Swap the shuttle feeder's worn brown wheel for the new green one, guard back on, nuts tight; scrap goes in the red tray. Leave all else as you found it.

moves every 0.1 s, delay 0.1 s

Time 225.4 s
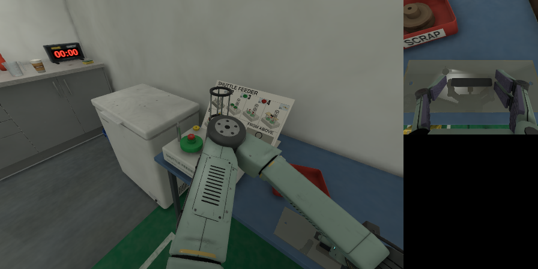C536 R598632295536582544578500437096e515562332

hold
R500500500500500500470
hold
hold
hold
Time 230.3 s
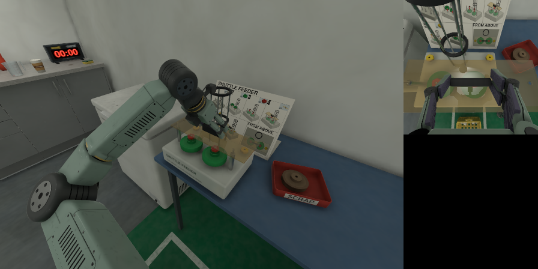C536 R509579371537582544577500437079e425580302

R487510514
R494508506
R499504501501500500500
hold
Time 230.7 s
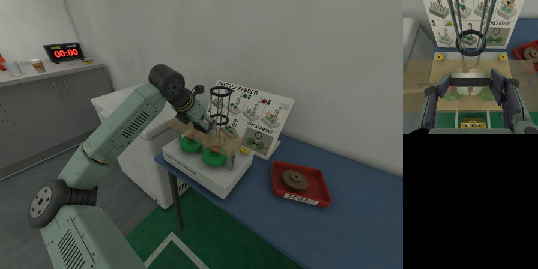C536 R502583378536582544578500437079e424584301

hold
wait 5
R500500500
R500502499
R500504499
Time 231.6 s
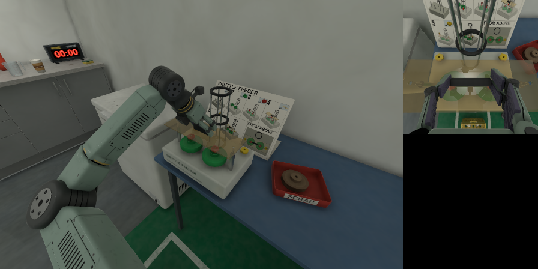C536 R502583378536582545578500437079e424584301

R500504500
R500504500
R500505500
R500505499
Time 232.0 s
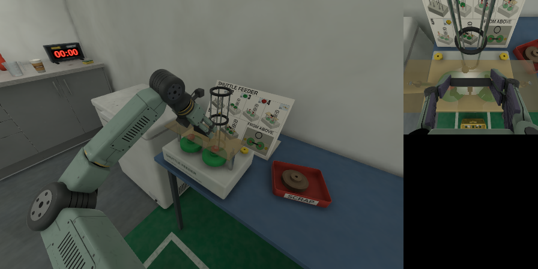C536 R502585378536582545578500437079e424585300

R500505499
R500504500
R500504500
R500505500
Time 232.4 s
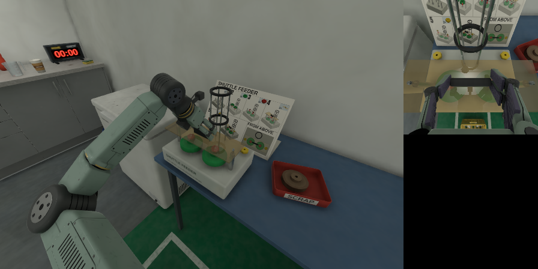C536 R502588378536582545578500437079e424587300

R500505499
R500504500
R500503500
R500503500
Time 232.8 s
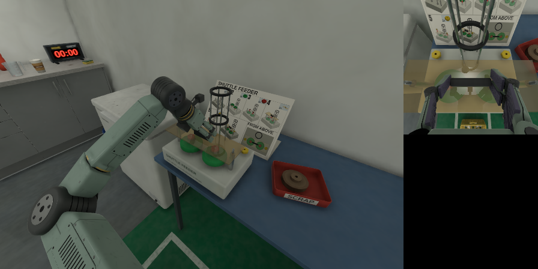C536 R502590378536582545578500437079e423588299

hold
hold
R500501500500500501517
hold
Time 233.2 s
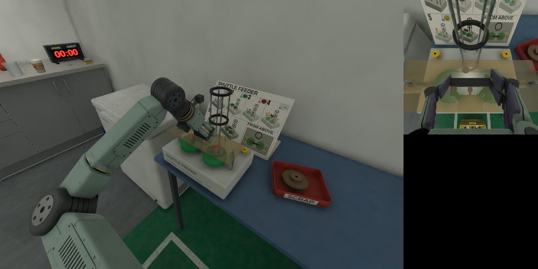C536 R502590378537582545578499437079e423589299

hold
hold
hold
hold
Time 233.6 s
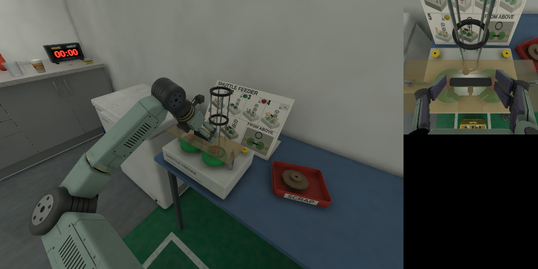C536 R502590378536582545578500437097e423589299

hold
R499495499
R500488498
R505480498
R513476498498499500460
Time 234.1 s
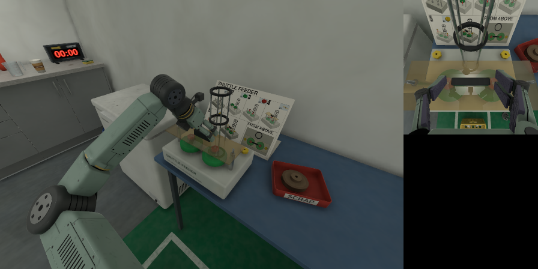C536 R502587378536582545578500437097e423587299

R525480500494495501460
R538489501490491502460e527470531
R546500502486487503460
R549507501483484503467
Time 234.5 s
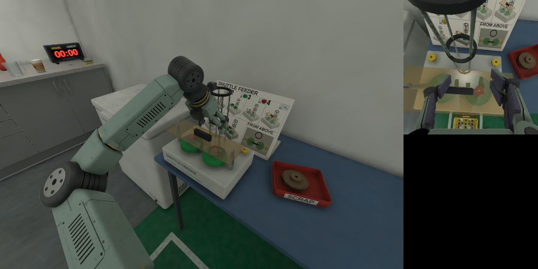C536 R514581378531587539583495444077e430577308

R549510500482482504500
R548512500482481505500e551467529
R543518501482476505500e549469523
R537525502482470505500
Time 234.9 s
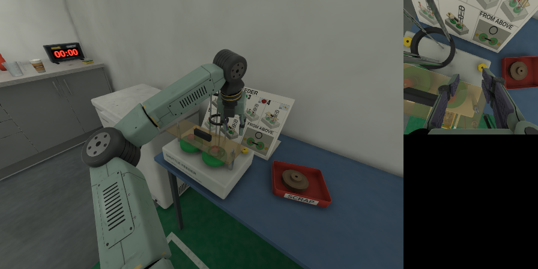C536 R534585378517596521595490470048e449564321

R528532502484465506500
R521536503486464506500e538497514
R514530502490470505500e528493508
R509520501493479504500e518495504
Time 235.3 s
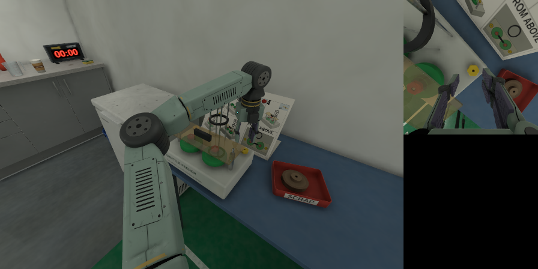C536 R545598379502600504598497520048e468559329

R505509501497489502500
hold
R500501500
hold
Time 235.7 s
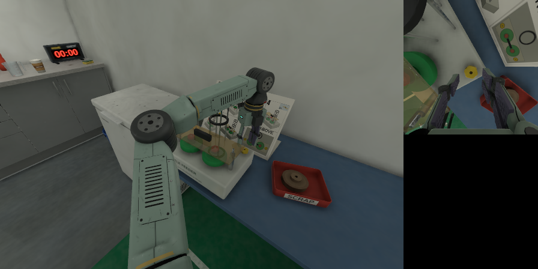C536 R546602380499600499594501534048e473557330

hold
hold
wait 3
R500504500
R500509500
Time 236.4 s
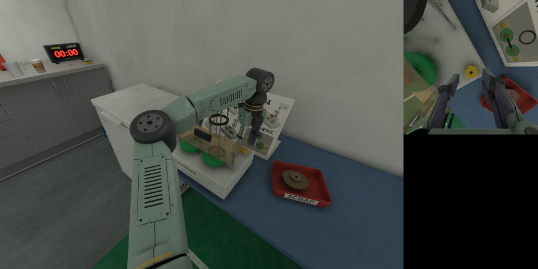C536 R546602379500600500594501533048e473558330

R500515501
R500519501
R500520500
R500517500
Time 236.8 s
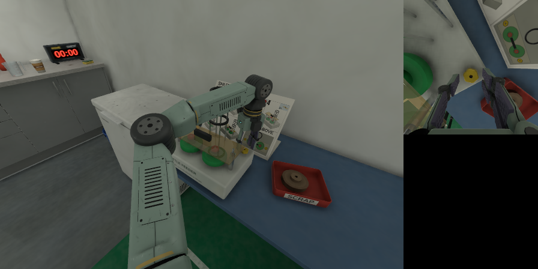C536 R546609380499600500594501533048e472560331

R500511500
R500506500501500500473
R500503500
hold
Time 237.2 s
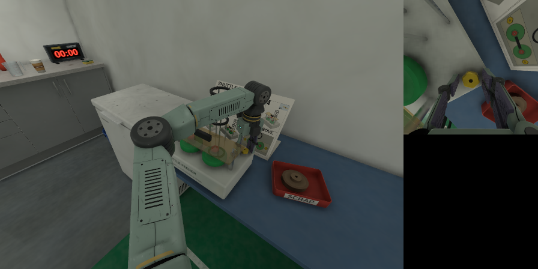C536 R546613380499600500594500533046e471562331

hold
hold
hold
hold
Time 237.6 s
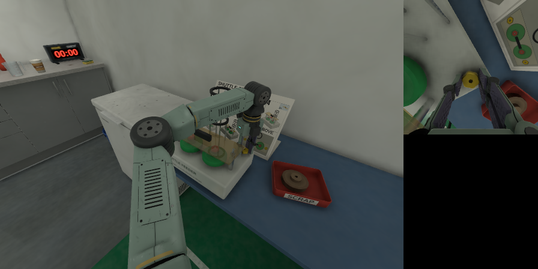C536 R546613380500600500594500533034e471563331

hold
R500499500
R500494499500499500500
R500487499500496500500
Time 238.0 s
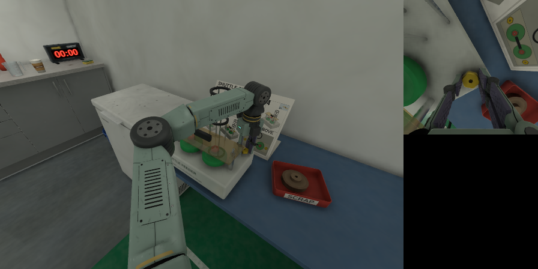C536 R546613380500600500594500533034e471563331

R501475497500486500500
R503465494499475500500
R503455489499462500500
R500452486500453500500
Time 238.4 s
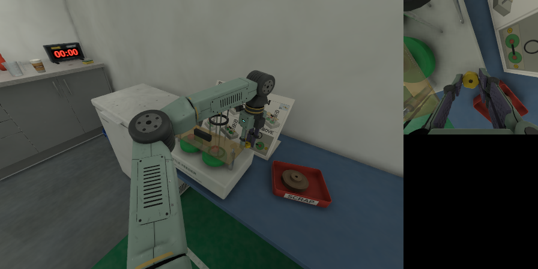C536 R547601378500600500583500556034e472557330

R492456481500452500500
R482464475499456500500
R471476470499463500500
R464486467499470500500e459486476
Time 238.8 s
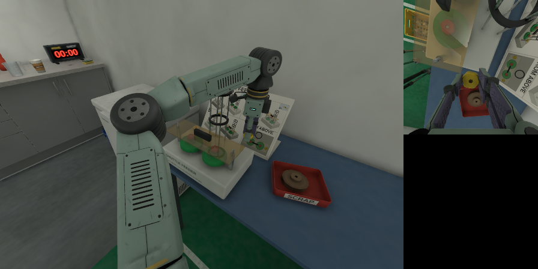C536 R542585369500600500532500595034e469545324

R465498470499479500500e461494478
R472506475499485500500e468498482
R484509485499491500500
R492509493
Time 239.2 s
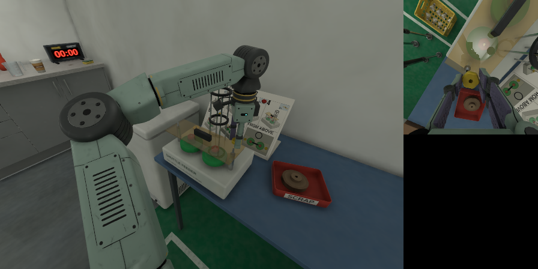C536 R530584358500600500504500600034e453541315

R498506498499499500500
hold
R500500500
hold
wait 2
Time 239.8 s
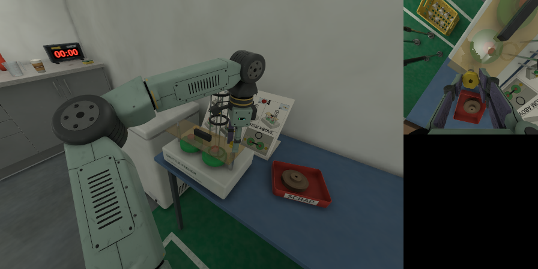C536 R529586357500600500502500600034e451541314

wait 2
R499501500
R499503500
R499504500
R500505500
R500505500
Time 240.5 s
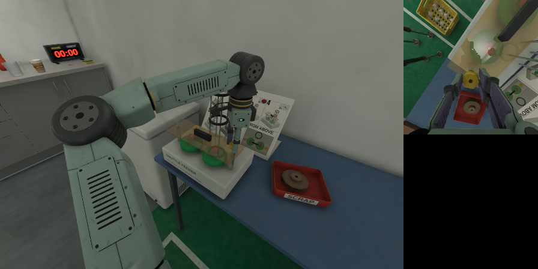C536 R529587357500600500502500600034e451542314

R500506500
R500506500
R500506500
R500505500
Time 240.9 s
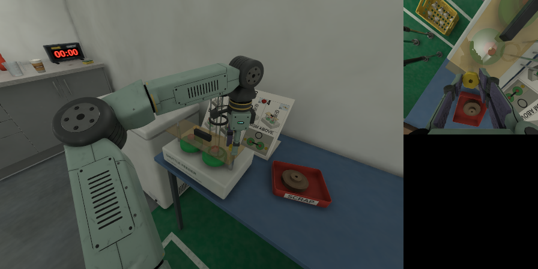C536 R529590357500600500502500600034e450543314

R500504500
hold
R500501500
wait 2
R500502500500522500500
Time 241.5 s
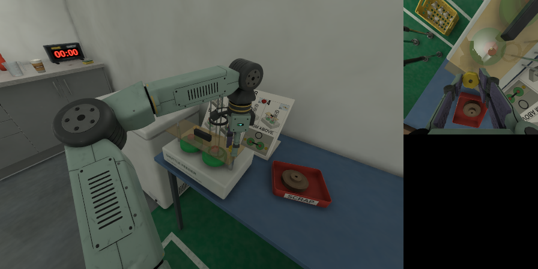C536 R529591357500600500502500600034e450543314

R500502500500545500500
R500502500500559500500e499523510
R500502500501561500500
R499502500501563500500
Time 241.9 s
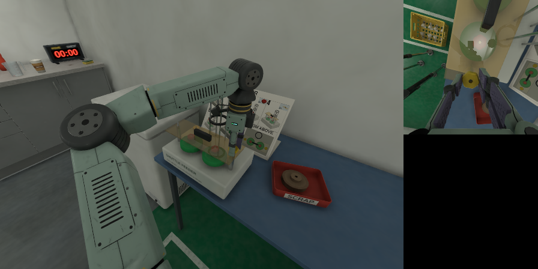C536 R529591357500600500550500587034e450548317

R499502500501563500500e499507502
R499502500500563499500e498503500
R499502500500564499500e498498498
R499502500501564499500
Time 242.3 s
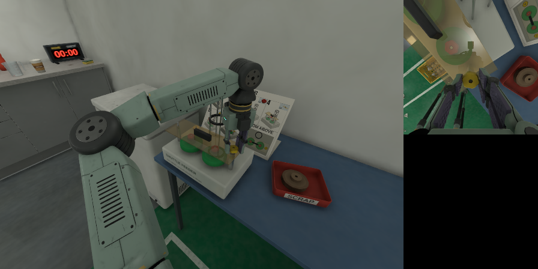C536 R529591357500600500599500517034e450552319

R499502500500564499500e498501499
R499502500500563499500
R499502500500563499500e498497498
R499502500500563500500
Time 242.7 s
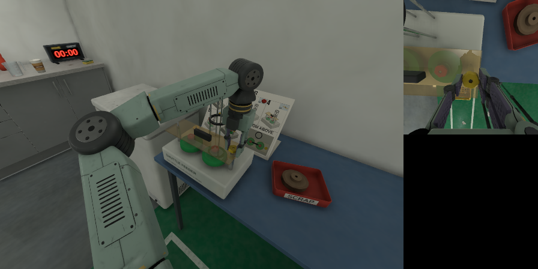C536 R529591357500600500574500433034e450553319

R499502500500564500500e498499499
R499502500500564500500e499502500
R499502500500563500500e498498498
R499502500500563500500e499500499
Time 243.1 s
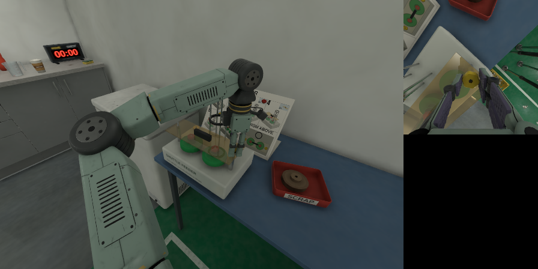C536 R529591357500600500495500400034e450552319

R499502500500562500500e498503500
R499502500500563500500e499501500
R499502500500563500500
R499502500500563500500e499500499
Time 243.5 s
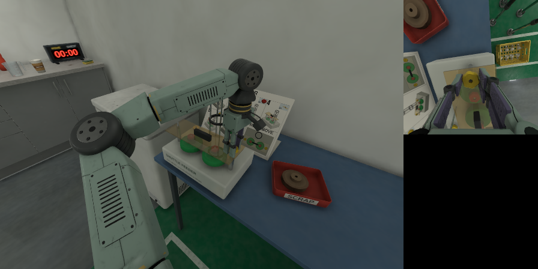C536 R529591357500600499419500441034e450552319

R499502500500562499500e499501500
R499502500500555499500e498495497
R499502500500540499500e498495497
R499502500500504499500
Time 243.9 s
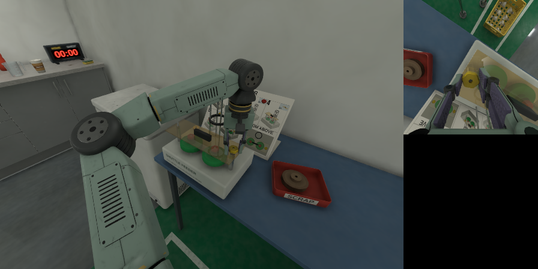C536 R529591357500600499402500521034e450552319

R499502500500468500514
R499502500500446500510
R500501500500440500500
R501500500500438499500e499491495
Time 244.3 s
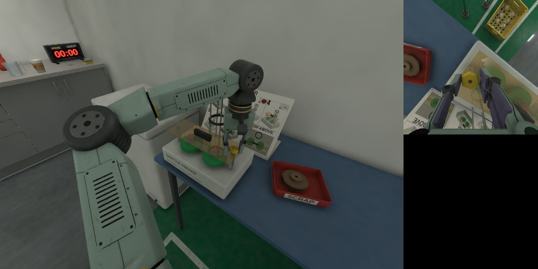C536 R528592357499600499400499494041e450547316

R500500500500436499500e499494496
R499500500500437500500e499501500
R500499500500438500500
R501499500500437500500e499501500
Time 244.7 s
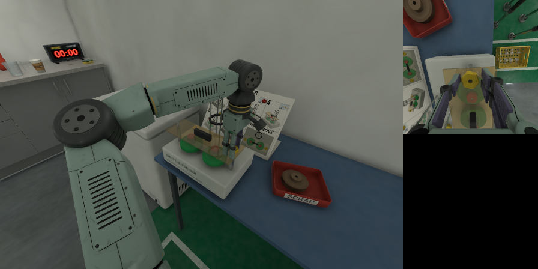C536 R528591357500600499441500419044e450544314

R500499500500436500500e499501500
R500501500499437500500e499505502
R500500501499437500500e500502501
R500500500500438500500e500501500
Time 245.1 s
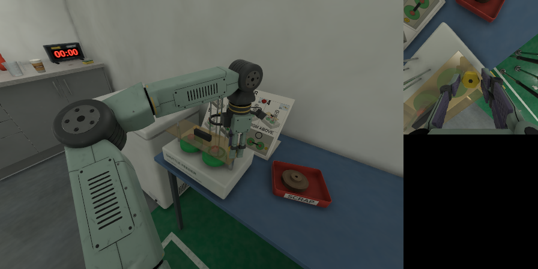C536 R529591357500600500527499404044e450544314

R500499500500438500500e499500500
R500499500500445500500e499501500
R500499500500459500480
R500501500500497500500
